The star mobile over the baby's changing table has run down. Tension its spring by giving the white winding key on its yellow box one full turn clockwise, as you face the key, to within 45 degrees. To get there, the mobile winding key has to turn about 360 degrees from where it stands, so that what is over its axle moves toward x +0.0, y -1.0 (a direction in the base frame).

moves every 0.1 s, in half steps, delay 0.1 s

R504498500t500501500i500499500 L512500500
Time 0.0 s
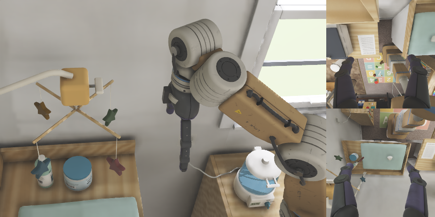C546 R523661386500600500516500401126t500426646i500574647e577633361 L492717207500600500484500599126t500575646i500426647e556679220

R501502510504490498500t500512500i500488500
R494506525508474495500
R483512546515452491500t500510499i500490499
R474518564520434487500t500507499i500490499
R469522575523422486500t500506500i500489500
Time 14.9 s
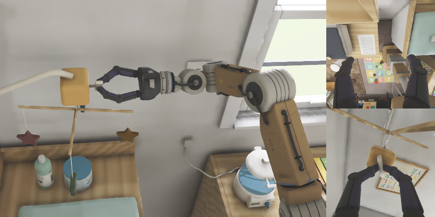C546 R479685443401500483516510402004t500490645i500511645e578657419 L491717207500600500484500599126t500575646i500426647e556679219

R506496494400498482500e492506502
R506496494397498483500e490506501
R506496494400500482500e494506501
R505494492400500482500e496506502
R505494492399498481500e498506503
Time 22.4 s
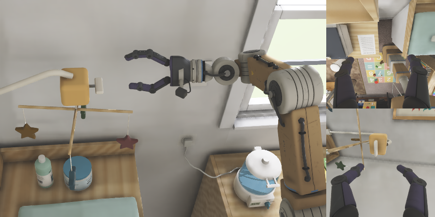C546 R498678450401514502486401499080t500451646i500548647e585642406 L492717207500600500484500599126t500575646i500426647e556679219

hold
hold
hold
hold
hold
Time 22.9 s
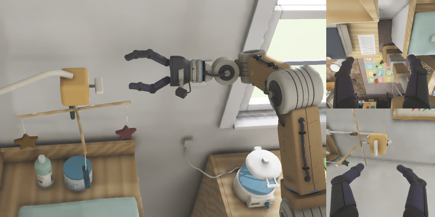C546 R498678450401514502486401499080t500451646i500548647e585642406 L492717207500600500484500599126t500575646i500426647e556679219

hold
hold
hold
hold
hold
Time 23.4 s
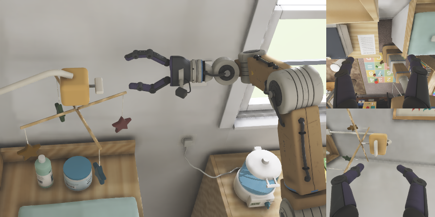C546 R498678450401514502486401499080t500451646i500548647e585642406 L492717207500600500484500599126t500575646i500426647e556679219

done
